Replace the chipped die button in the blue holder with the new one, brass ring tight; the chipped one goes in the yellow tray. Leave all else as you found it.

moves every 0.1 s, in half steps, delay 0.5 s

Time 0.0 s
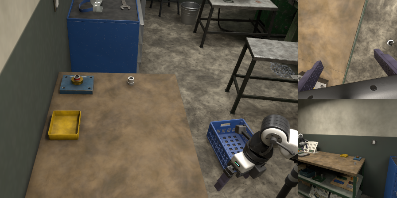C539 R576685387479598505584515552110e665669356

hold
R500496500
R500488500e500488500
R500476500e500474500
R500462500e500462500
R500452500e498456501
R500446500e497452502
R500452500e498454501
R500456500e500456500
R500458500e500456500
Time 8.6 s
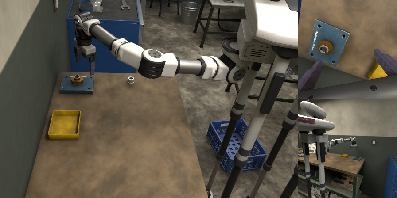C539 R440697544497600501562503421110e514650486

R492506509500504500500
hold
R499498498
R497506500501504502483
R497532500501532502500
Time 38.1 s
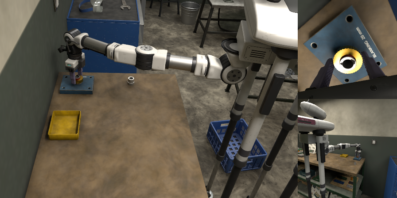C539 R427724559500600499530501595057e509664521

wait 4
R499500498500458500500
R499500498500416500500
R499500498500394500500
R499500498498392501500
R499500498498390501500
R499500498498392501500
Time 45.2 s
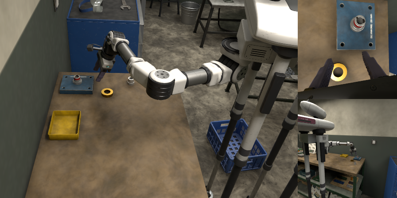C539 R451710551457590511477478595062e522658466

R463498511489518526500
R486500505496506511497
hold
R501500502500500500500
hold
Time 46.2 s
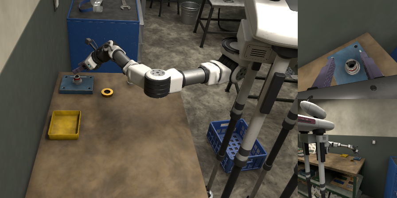C539 R428708558424562519525500597055e520660470

R491548502e496522508
R494534502
R495528504
R497518502
hold
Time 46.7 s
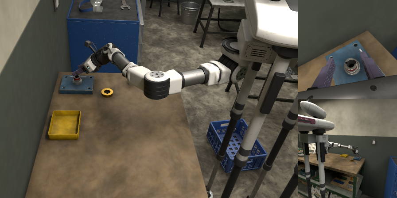C539 R427713559424563519525500597055e519664471

hold
R502500499500500500460
R502500499500500500460
R500500500500500500460
hold
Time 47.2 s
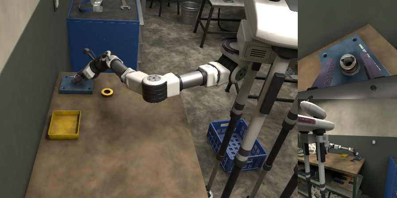C539 R425722559424563519525500597055e519669473

R500500500500500500460
hold
R499500498
hold
hold
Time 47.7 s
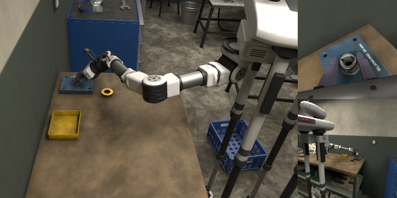C539 R425722559424563519525500597033e519669473

R499484498
R499468498
R499448496
R499440486498498501500
R500446457500492500500e515466473
R502460423500488500500e528472454
R503480395500484500500e536484442
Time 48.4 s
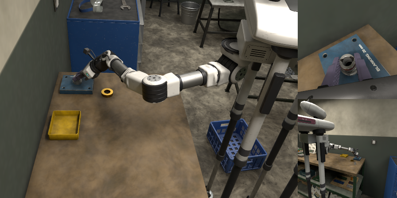C539 R425720559425563520525500597030e519668473

R502494388501482502500e539490442
R502500385500480500500
R504502386500482500500
R502500385500482500500
R502502385500480500500e542496456
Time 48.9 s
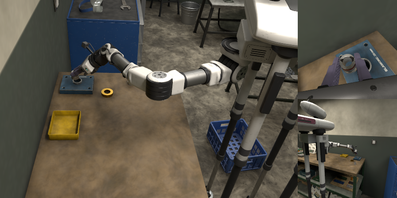C539 R425708548423563515519501598030e522661467

R504502386500480500500e543496457
R504502386500482500500e544498459
R503500389500482500500e540500464
R504502396500482500500e535500470
R503500412500486500500e532494476
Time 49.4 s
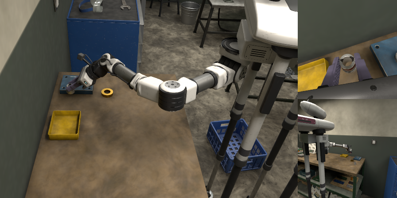C539 R426708518422562502503500600030e532660453

R503502432500488500500
R502500460
hold
hold
hold
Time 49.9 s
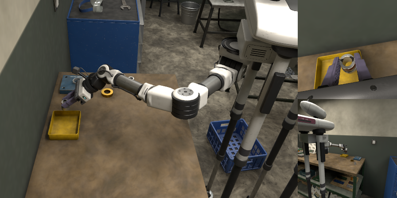C539 R426709491423562490486500599030e543659443

hold
hold
R500530500
R500560500
R500570500
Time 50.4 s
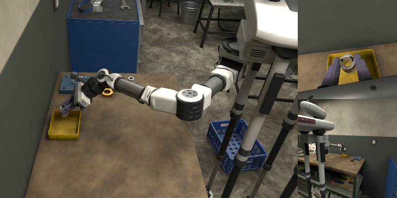C539 R427709483423563486482500598030e546659441

R502558499
R502544499
R502536499
R499526498e495508504
R500520500500500500520e495504504
R500510500e497502502
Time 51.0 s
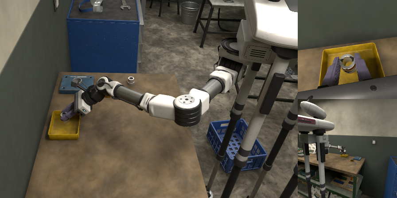C539 R427720483423563487483500598030e546665441

Re498502501
hold
hold
hold
hold
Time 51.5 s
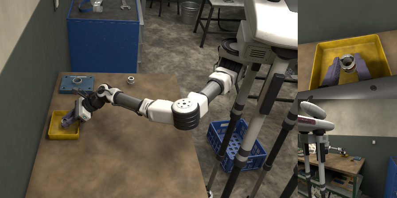C539 R426727483423562486482500598030e545670441

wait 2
R500462500
R501426502
R513406513500502500500
R526414531499506498500
R541442557499512498500e512456493
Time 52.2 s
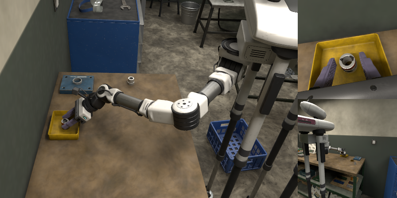C539 R427728483423562486483500598050e545670442

R554474577498516497500e508468497
R563496585498518497500e506482498
R565504589500520497500
R565504589500520497500
R565502589500520497503
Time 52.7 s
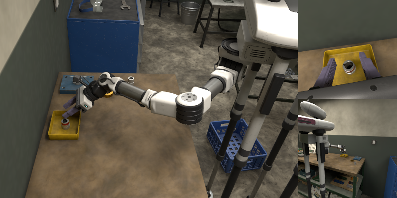C539 R429712486423563488484500599050e547661440

R565502589500520497500e492492506
R565504589500520497500
R565504589499520498500
R565504589500518497500
R565502589500518497500e473500521
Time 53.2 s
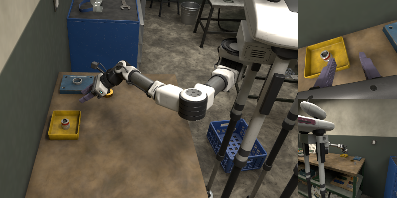C539 R445709507423564499500501600050e549657439

R566502590500520497500e471494522
R566504590500522497500e468498527
R566504590500520497500e463504528
R567502587500520497500e461504535
R567504587500520497503e457504543
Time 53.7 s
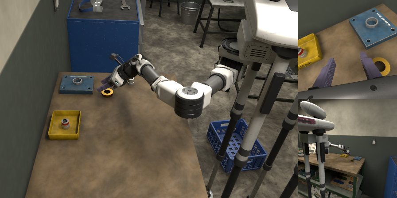C539 R462710530425566512517502598053e545657442

R564504584500518497500e455504547
R560502578500518497500e458504550
R551502567500516497500e466504541
R539502551499512498500
R523502530
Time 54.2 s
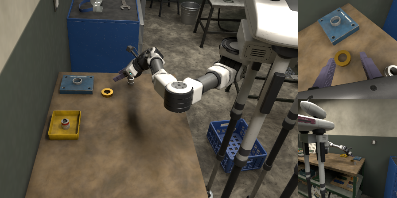C539 R480710552430567525535501594053e536657449

R509498511500502500500
hold
hold
R495536504
R492568506
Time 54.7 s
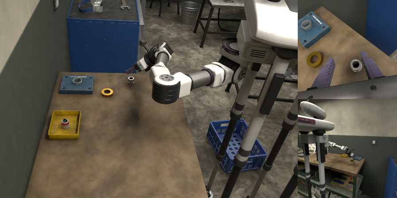C539 R494711570436569534548500588056e526658460

R492576506
R494562502e496538505
R497546502e496522505
R497534502e498520504
R498520501e500516500
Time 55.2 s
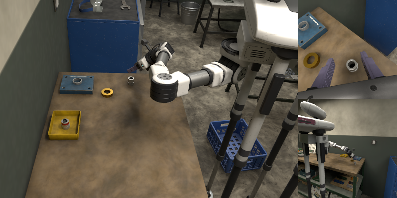C539 R495713572436568535548500588056e525660462

Re500506500
hold
R500500500500500500460
R500500500500500500460
R500500500500500500460
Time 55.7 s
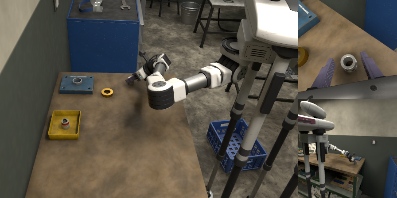C539 R493728573436569535548500588056e524669464

hold
R500500500500500500460
R500500500500500500469
hold
hold
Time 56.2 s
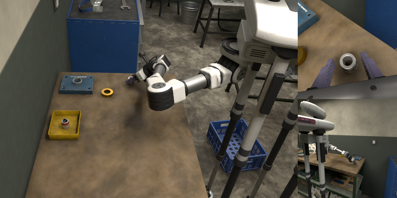C539 R493729573436569535548500588056e524670464

R500462500
R496424498e502448493
R480404493500498500500
R457412487500494500500
R429440479500488500500e508458494
R407468473500486500500e506472495
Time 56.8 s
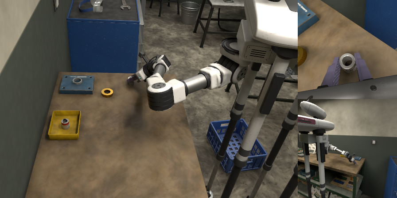C539 R493729573436568535548500588031e524670464

R396488469500484500500e502494499
R394496467501484502500e498500504
R396500469501484502500
R396502469500484500500
R398508469500486500500
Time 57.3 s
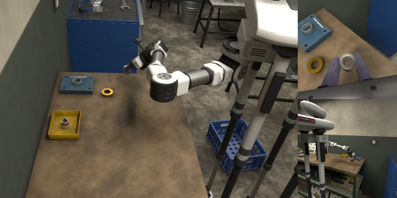C539 R485710571435569532545500589031e525657462

R403516471500488500500
R415526474498492501500e488514517
R430528481500494503500e489512516
R446526486e493514510
R460524488e493516510
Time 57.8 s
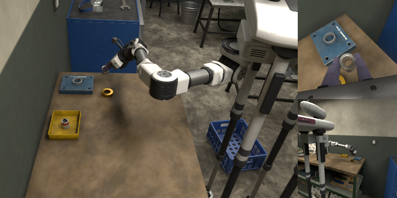C539 R458709563431569523532500595031e525657463

R478514494e496510505
Re498506501
hold
R502498499500500500500
R498502501
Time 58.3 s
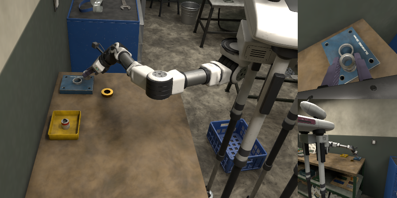C539 R437714557429568518525500597031e522660468

R479502506
R463504511
R460504510
R470504510
R482504506
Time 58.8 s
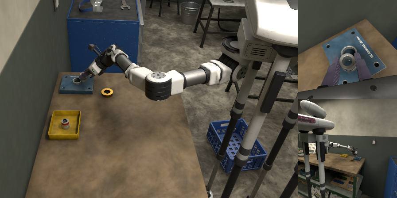C539 R434716557429568518525500597031e521662468

R490508503
R496510501
R500508500
R502508499
R502506499
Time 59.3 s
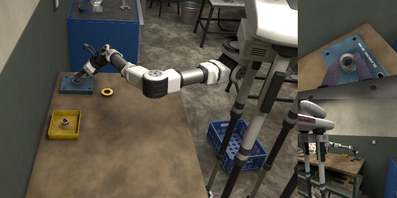C539 R427717559430569518525500597031e518663473

hold
R500502500
hold
hold
R500504497
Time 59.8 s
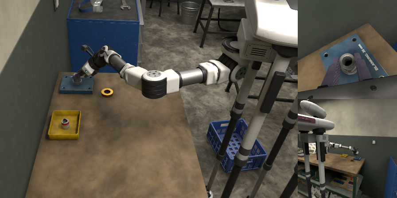C539 R426719559429568518525500597031e518665474

R500510497
R500512497
R499510498499500498521
R499506498
hold
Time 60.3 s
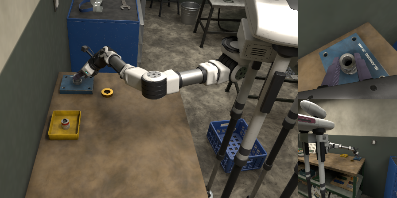C539 R426720559429568518525500597031e518665474

hold
hold
hold
hold
hold
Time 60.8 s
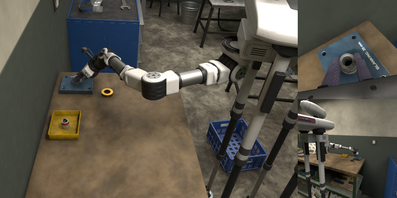C539 R426722559430569518525500597031e518666475

hold
R515472496512484486504
R530448493524468472508
R547444486528460461500
R559462482526458458510
R567478479520458457500
R573490480514458459504
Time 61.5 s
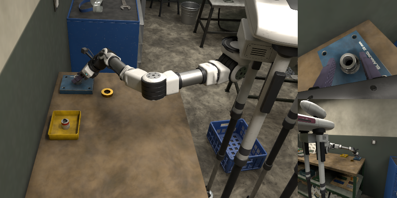C539 R426722559430569518525500597052e518667475

R576496477511458459500e507478490
R577498476510458460504e506482491
R579500475505456461500e506490491
R576502477504454462505
R567516479501452462500
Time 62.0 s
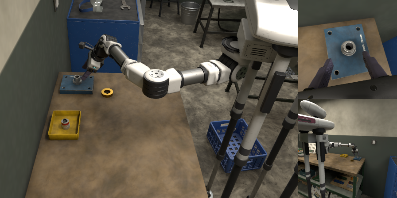C539 R438712555449585514489478597064e519662472

R556528485499452463503
R540542490497454467500
R524546495497460472500
R510532497498476484500
hold
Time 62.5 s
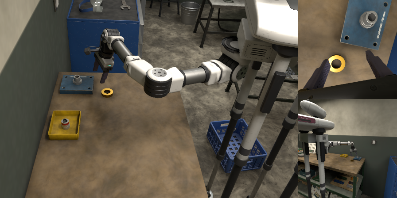C539 R457711549476597506447482583077e520659469

R502500499
hold
R500504500500498500497
R498526501500484500500
R500548500500470500500
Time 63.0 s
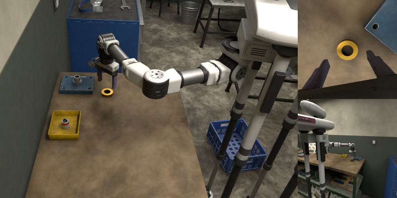C539 R466720547500600500419500558080e519663472

R500554500500466500500
R499548498500470500500
R500536500500476500500
R500528500500482500500
R500516500
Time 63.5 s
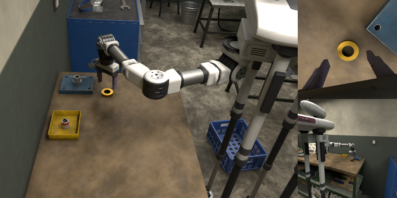C539 R466722547500600500416500554077e519664472

hold
hold
R500500500500500500460
R500500500500500500460
R500500500500500500460
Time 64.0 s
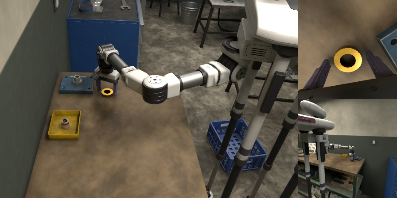C539 R466733546501600501405500532077e519669473

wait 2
R500500500500500500460
R500500500500500500490
R500500500500500500490
R500500500500500500490
hold
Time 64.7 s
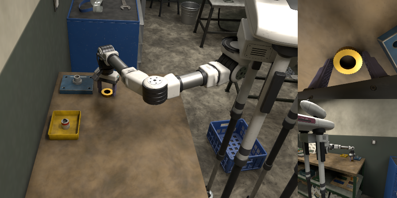C539 R466734546501600501405500531058e519670472

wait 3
R500460500500482500500
R496418501500464500500
R479396506500450500500
R459406512499442498500
R429438522499442498500
R403470529498444501500
R392492533498448501500
R390498531498450501500
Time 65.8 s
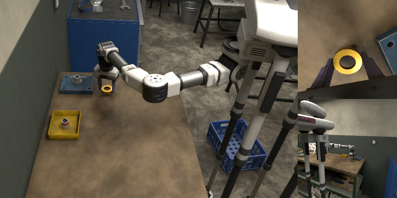C539 R466726546500600501402500520057e519666472

R399502529500456503500
R414504526500462503500
R441516518500474503500
R463528511498484501500
R480534503498492501500
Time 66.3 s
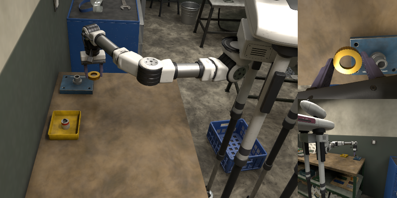C539 R447712552501600501404501471057e512658490

R491528502
R499518498
hold
hold
hold
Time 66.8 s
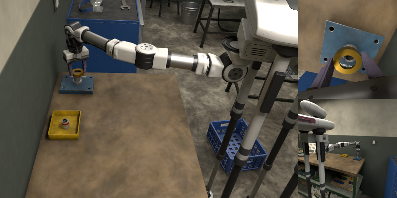C539 R428715558501600501417501444057e509660517

R500502500512500509500
R502504499523500517500
R502506493527500519500
R503504498524500515500
R500506503514500509500
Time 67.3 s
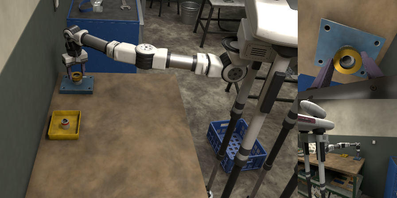C539 R427719558500600501418501443057e509662519

R498502507505500504500
R495502506498500497500
R496502505490500493500
R498502501481500489500
R498502501476500485500
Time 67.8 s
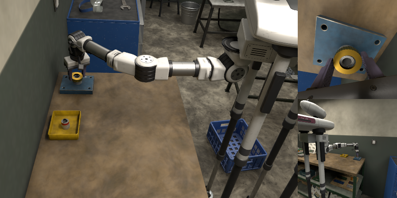C539 R427721558489598516418500443057e510665499

R500502497479500486500
R502502496486500491500
R502502496492500496500
hold
R500498500
